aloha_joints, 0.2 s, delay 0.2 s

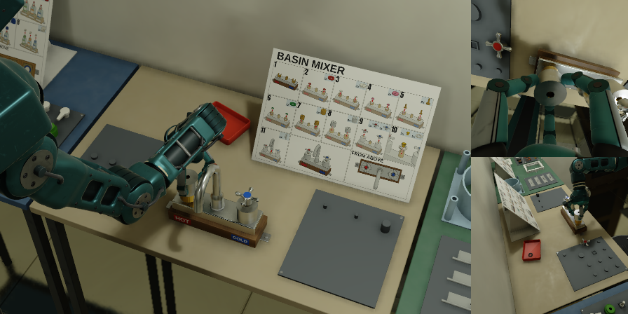R joints 2 29 64 39 -90 95, 544 55 118, -1 -1 -100, -8 -100 1, 44, tips 0 -29 151, 27 16 151, -27 16 152. Torso joints 838. Base. Camera -328 -642 1383, 58 37 -73, 54 -84 0
[0.029, 0.506, 1.118, 0.687, -1.579, 1.650, 0.30, 0.000, -0.029, 0.151, 0.027, 0.016, 0.151, -0.027, 0.016, 0.152, 0.838, 0.000, 0.000, 0.000]

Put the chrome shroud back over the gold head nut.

[0.028, 0.512, 1.033, 0.689, -1.518, 1.600, 0.20, 0.000, -0.016, 0.146, 0.005, 0.005, 0.141, -0.005, 0.005, 0.142, 0.838, 0.000, 0.000, 0.000]
